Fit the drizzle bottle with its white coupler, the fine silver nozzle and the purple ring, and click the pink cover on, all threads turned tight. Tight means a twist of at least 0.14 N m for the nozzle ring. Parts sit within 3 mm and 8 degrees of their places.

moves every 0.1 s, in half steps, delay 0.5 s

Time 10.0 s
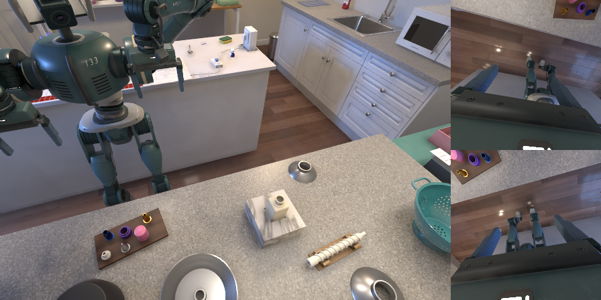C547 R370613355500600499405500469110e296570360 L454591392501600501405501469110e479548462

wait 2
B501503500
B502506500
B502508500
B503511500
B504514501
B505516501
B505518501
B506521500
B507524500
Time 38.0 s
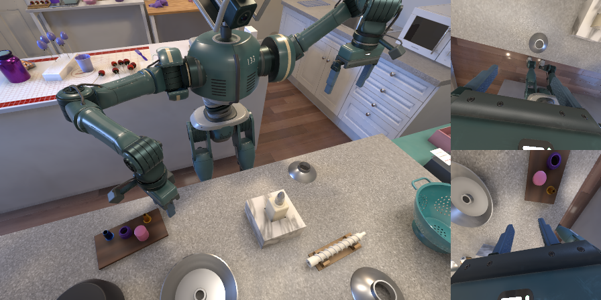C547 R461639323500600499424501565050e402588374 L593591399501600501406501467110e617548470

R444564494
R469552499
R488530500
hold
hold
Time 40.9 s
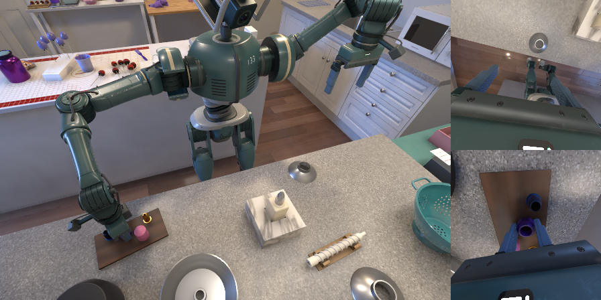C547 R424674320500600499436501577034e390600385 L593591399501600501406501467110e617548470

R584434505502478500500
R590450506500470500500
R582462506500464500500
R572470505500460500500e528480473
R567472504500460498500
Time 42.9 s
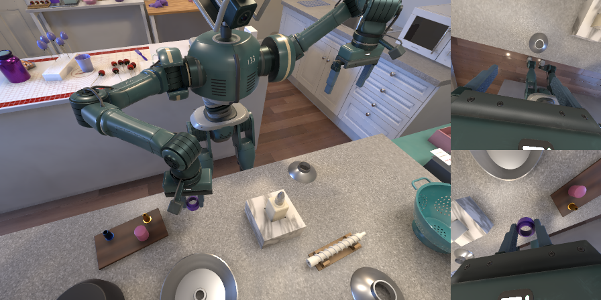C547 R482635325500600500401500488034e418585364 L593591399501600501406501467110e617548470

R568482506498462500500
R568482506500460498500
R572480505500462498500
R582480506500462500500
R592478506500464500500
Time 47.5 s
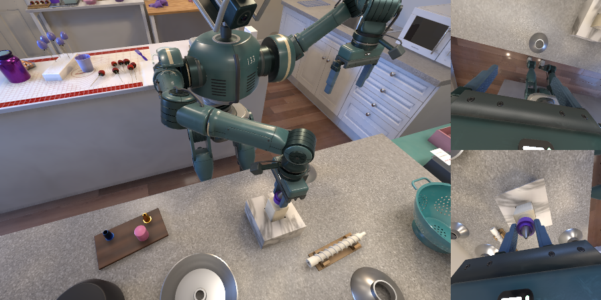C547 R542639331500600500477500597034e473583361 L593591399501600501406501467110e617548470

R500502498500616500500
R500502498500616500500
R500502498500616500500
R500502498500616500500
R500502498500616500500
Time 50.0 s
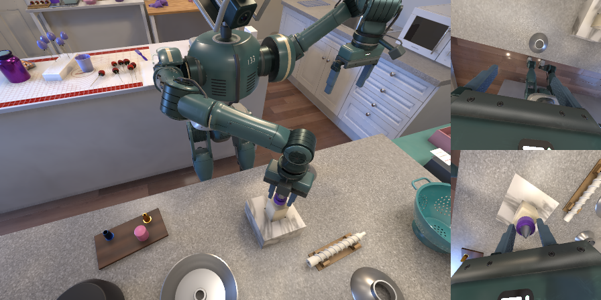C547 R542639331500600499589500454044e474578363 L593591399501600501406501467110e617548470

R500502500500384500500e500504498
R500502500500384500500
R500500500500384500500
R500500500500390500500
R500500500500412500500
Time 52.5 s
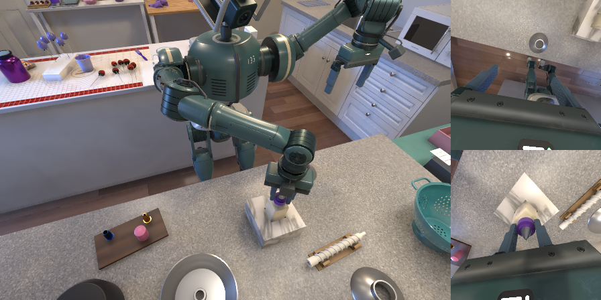C547 R542640331500600500593500464035e474578363 L593591399501600501406501467110e617548470

R500500498498562500500
R500500498498532500500
hold
hold
R500500498498480500510
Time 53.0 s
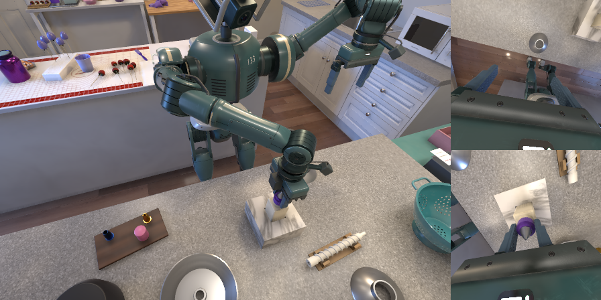C547 R542640331500600500517500401035e475575364 L593591399501600501406501467110e617548470

R499500496498458500509e500498502
R500500498498428500500
R502500500498406500500
R500500502500396500500
R500500500500394500500
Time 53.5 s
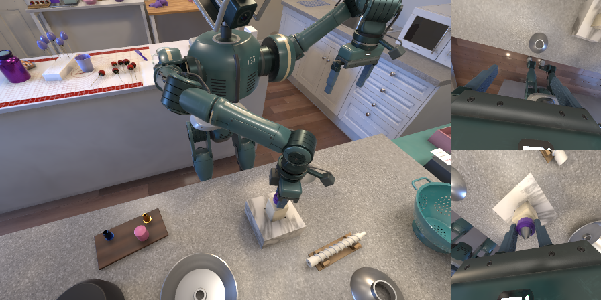C547 R542640331500600500488500401035e475574364 L593591399501600501406501467110e617548470

R500502500500392500500
R500502500500392500500
R498500500500394502500
R500500500500394500500
R500500500500392500500
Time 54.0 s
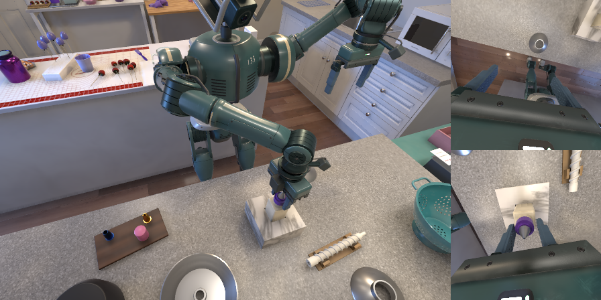C547 R542640330500600499543499410044e475576364 L593591399501600501406501467110e617548470

R500500500500392500500
R500500500500392500500
R500500500500394500500
R500500500500394500500e498504498
R500502502500392500500
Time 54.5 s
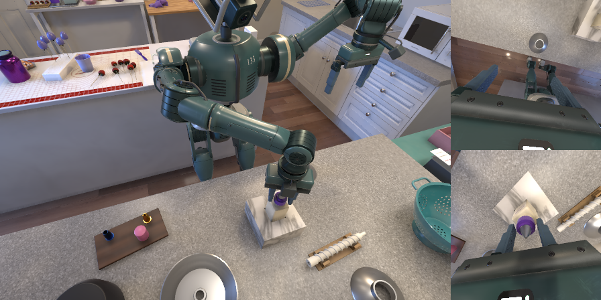C547 R542640330500600500600500492044e474579362 L593591399501600501406501467110e617548470

R500502500500392500500
R500500500500392500500
R500498500500394500500
R500500500500394500500
R500502500500394500500
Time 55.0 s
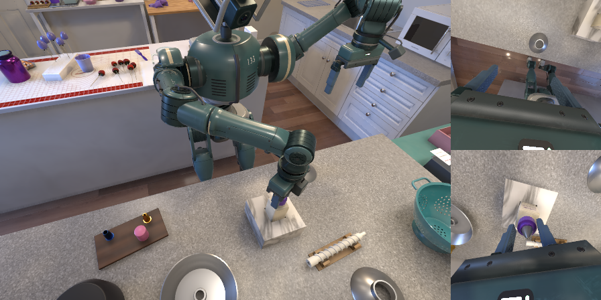C547 R542640330500600499563500577044e473581361 L593591399501600501406501467110e617548470

R500500500500396500500
R500500500500416500500
R500500500500444500460
R500500498500488502460
R500500500500530500460
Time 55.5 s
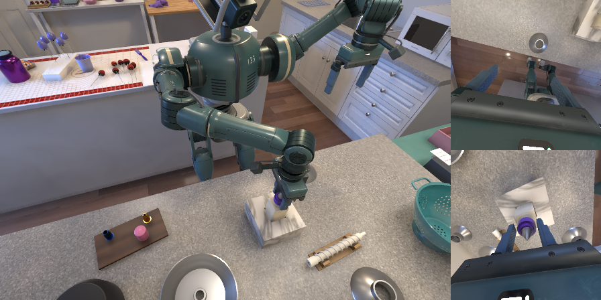C547 R542640330500600499473501596044e473584361 L593591399501600501406501467110e617548470

R500500500500568500500e500492502
R500500500500590500500
R502500500500602500500
R502500500500604500500
R502500498500604500500
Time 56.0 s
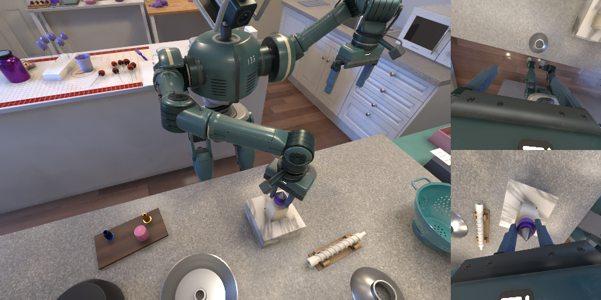C547 R542640330500600499423500564036e473585360 L593591399501600501406501467110e617548470

R502502498498604500500
R502502498498604498500e502486502
R502502498498604498500
R502502498498604498500
R502502498498604500500
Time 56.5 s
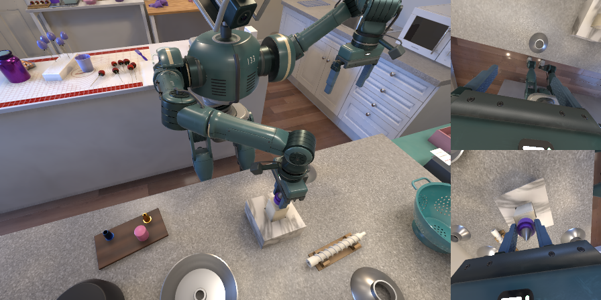C547 R542640331500600500489500599035e473584361 L593591399501600501406501467110e617548470

R502500498498604500500
R502500498498604500500
R499500496498604500500
R499500496498600498500
R499500496498590498500
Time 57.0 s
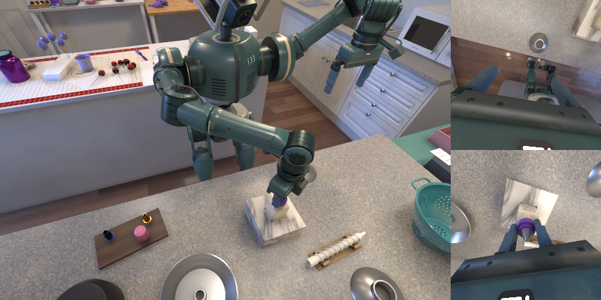C547 R542640331500600500573500568035e473581361 L593591399501600501406501467110e617548470

R500500498498576500500
R500500498498560500500
R499500496498548500500e503488506
R499500496500540500500
R499500496500532500500
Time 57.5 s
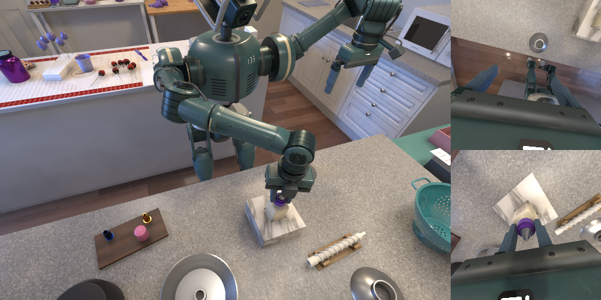C547 R542640331500600500598500483035e474579362 L593591399501600501406501467110e617548470

R499500496498520500500
hold
hold
R499500496498500500510
R499500496498500500508
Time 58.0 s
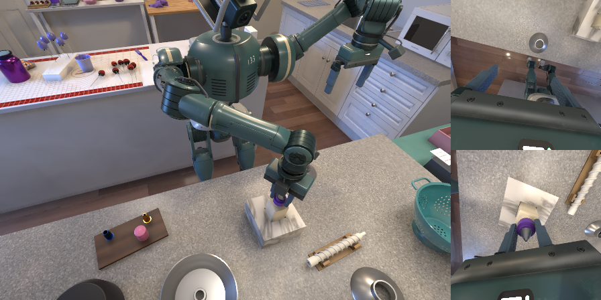C547 R542640331500600500579500439035e475577363 L593591399501600501406501467110e617548470

hold
hold
R500496502500500500505
R500476502
R498452500
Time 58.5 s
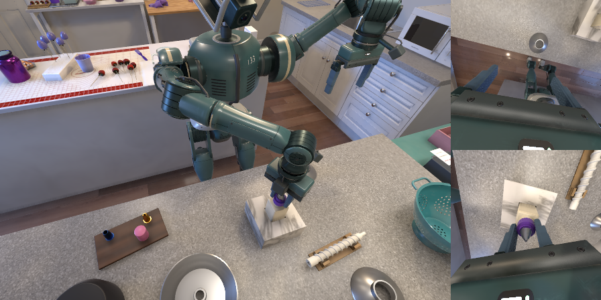C547 R542640331500600500571500430039e475577363 L593591399501600501406501467110e617548470

R488424500
R471416498
R438442493
R407482488
R389514487
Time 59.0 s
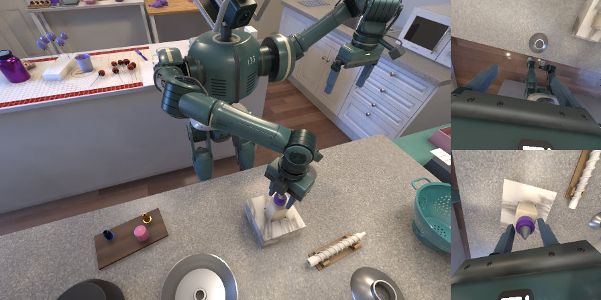C547 R542640330500600499571500430048e475576363 L593591399501600501406501467110e617548470

R389526487
R391530489
R393532488
R393534488e406510510
R393534488e411514514
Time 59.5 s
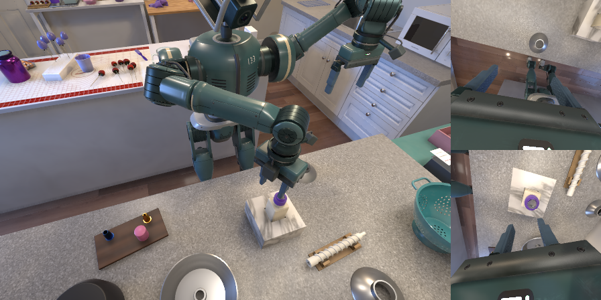C547 R530624329500600499571500430048e463568364 L594591399500600501406501467110e617548470

R391534489e414518517
R391536489e416522521
R393536486500500500500e421524524
R395538488e427526527
R395540488e432528529
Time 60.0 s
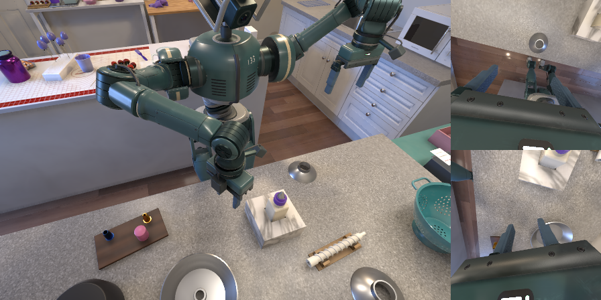C547 R502632326500600499571499430048e436569363 L593591399500600501406501467110e617548470

R395540488
R395544488
R397550490e444546531
R403556489500500500500e452550528
R411560489e463538524
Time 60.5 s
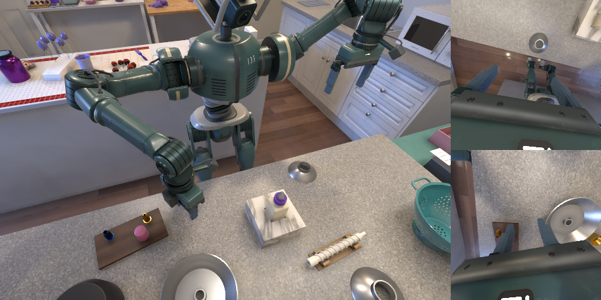C547 R474641322500600499571499430048e415575369 L593591399501600501406501467110e617548470

R436556492
R463548498
R486526498
hold
R500500500
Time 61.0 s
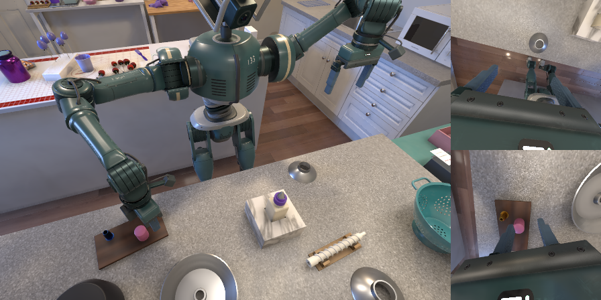C547 R447653319500600499571499430048e400586377 L593592399501600501406501467110e617548470

hold
R500502500
R502512502
R503526504
R503538504
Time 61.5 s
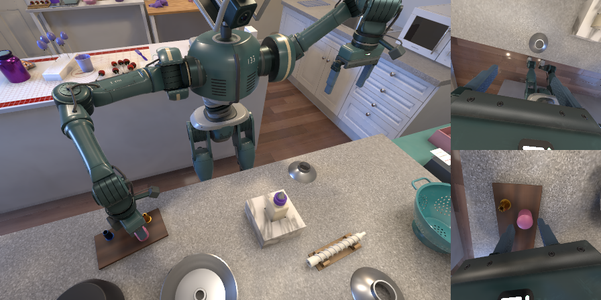C547 R437663318500600499571499430048e396590379 L593591399501600501406501467110e617548470

R501542504502500502500e503524493
R500534502e503518495
R498522500
R500508498
hold
hold
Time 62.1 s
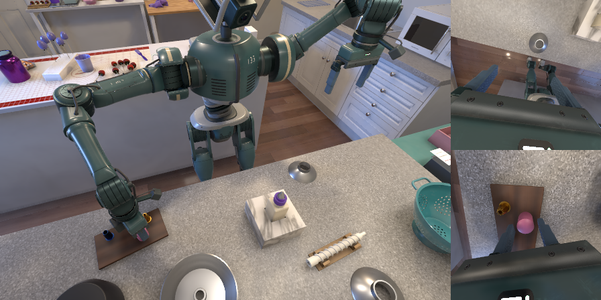C547 R438667318500600499571499430048e397591378 L593591399501600501406501467110e617548470

R500500500500500500460
R500500500500500500460
R500500500500500500460
hold
hold
R500500500500500500460
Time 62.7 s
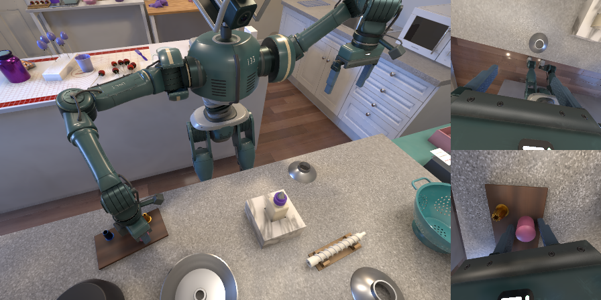C547 R438673318500600500571500430048e398594377 L593591399501600501406501467110e617548470

hold
hold
hold
hold
R500478502
R502452502
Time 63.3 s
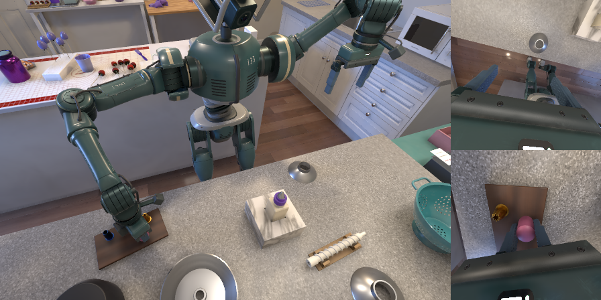C547 R438673318500600500571500430032e398594377 L593591399501600501406501467110e617548470

R516426502
R537414502
R562418507
R582430508
R595442510
R599448509
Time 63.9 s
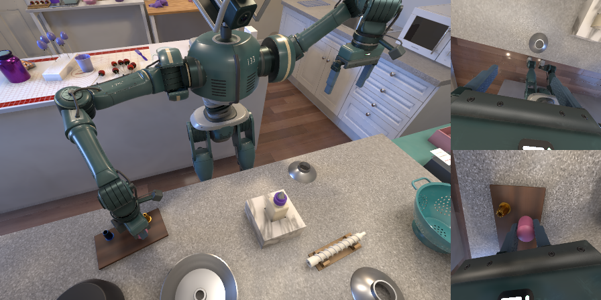C547 R438666319500600500571500430031e397593378 L593591399501600501406501467110e617548470

R601452511500500498500e554468467
R601454511e558462471
R603456510
R603460510
R603460510
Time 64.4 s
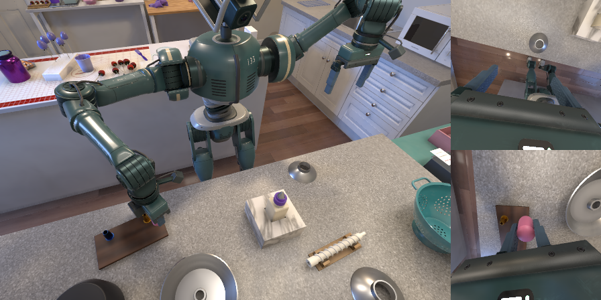C547 R457647321499600500571501430031e403586374 L593591399501600501406501467110e617548470

R603462510
R603462512
R605462510
R605464510
R605464510
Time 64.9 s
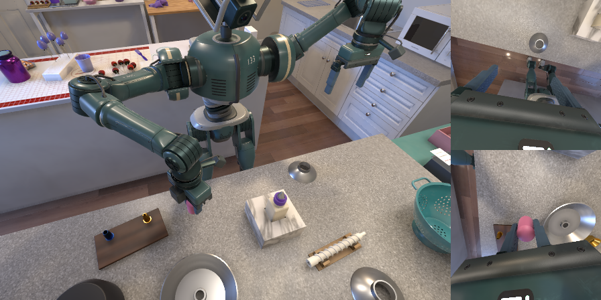C547 R483636324500600500571500429031e419578366 L593591399501600501406501467110e617548470

R605468512
R605470512
R605480512
R603492510
R578510508
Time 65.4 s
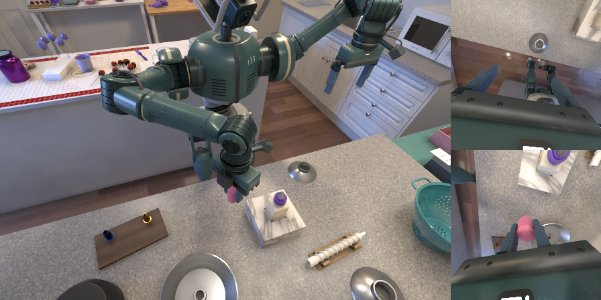C547 R508627327500600500571500429031e441572361 L593591399501600501406501467110e617548470

R549522505498500498500
R520518501
hold
hold
hold
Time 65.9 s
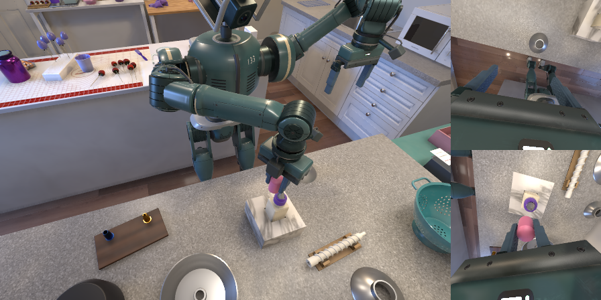C547 R538621330500600500571500430031e468571363 L593591399501600501406501467110e617548470

R500512498
R500524498502500502500
R500530498
R500528500
R500524500
R500520500
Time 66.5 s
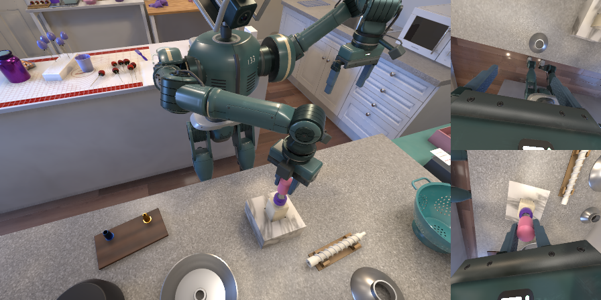C547 R542624331501600499571499429031e474573364 L593591399501600501406501467110e617548470

R500516500
R500514500
R500512500
R500512498
R500514498
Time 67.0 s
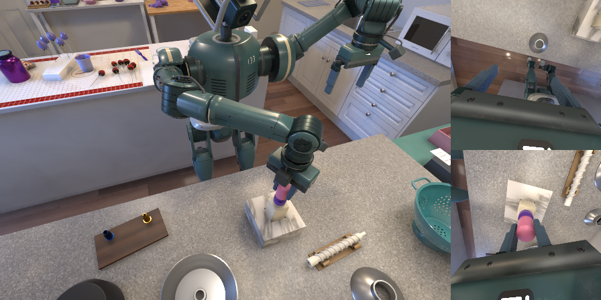C547 R542630330500600500571500430032e474576363 L593591399501600501406501467110e617548470

R498516498
R498520498
R498524498
R498526498e502502500
hold
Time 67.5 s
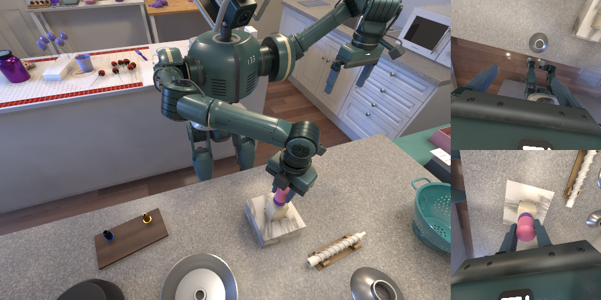C547 R542634331500600501571500430033e474578362 L593591399501600501406501467110e617548470

hold
R497524496
R497522496
R497512496
R497502496500500502510
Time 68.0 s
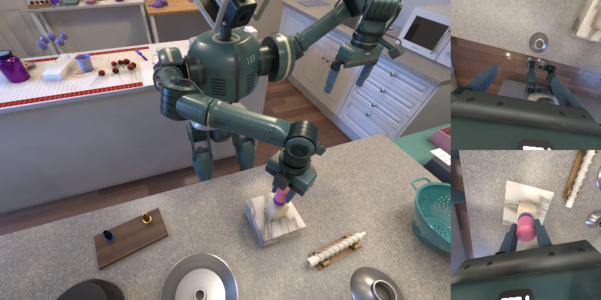C547 R542634331501600500571499429034e473578362 L593591399501600500406501467110e617548470

hold
R500500498
hold
R500494502500500500540
R500474500500500500540
R500448502500500500540
R498420512500500500540
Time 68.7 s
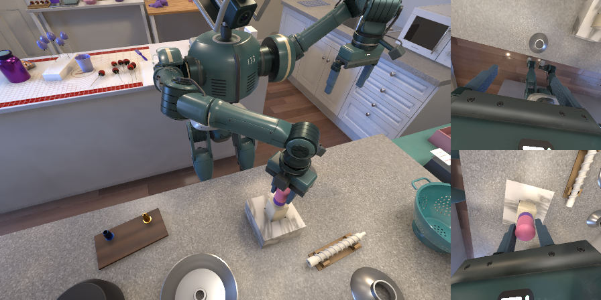C547 R542634330500600500571500429043e474577363 L593592399501600501406501467110e617548470

R492406528500500500540
R480418556
R472442581
R472468579
R479482562
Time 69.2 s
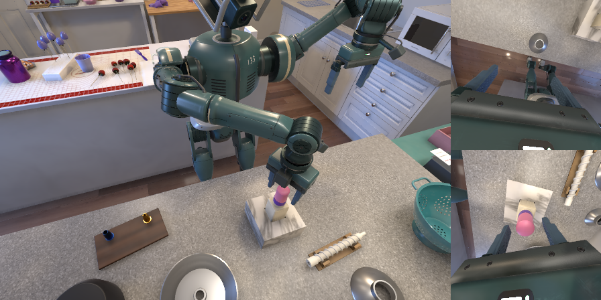C547 R542629330500600500571500429070e474575364 L593591399501600501406501467110e617548470

R489494534
hold
R500500500
hold
hold
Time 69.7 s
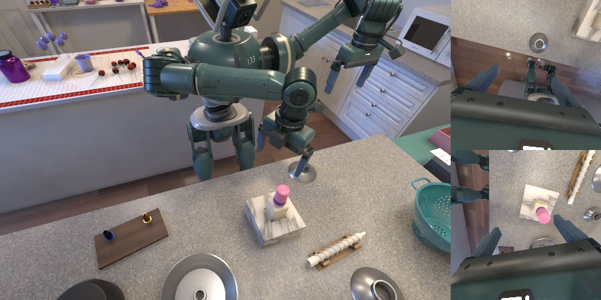C547 R537611345500600500571500429110e465563366 L593591399501600501406501467110e617548470

hold
hold
hold
hold
hold
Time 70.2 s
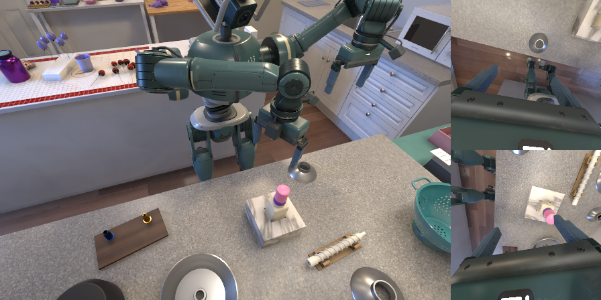C547 R535610349500600500571500429110e462562367 L593591399501600501406501467110e617548470

hold
hold
hold
hold
hold
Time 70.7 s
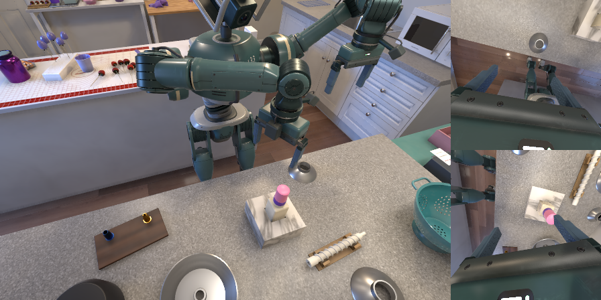C547 R535610349500600500571500429110e462562367 L593591399501600501406501467110e617548470

hold
hold
hold
hold
hold
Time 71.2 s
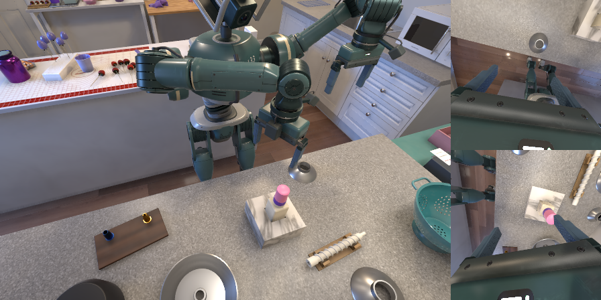C547 R535610349500600500571500429110e462562367 L593591399501600501406501467110e617548470

done
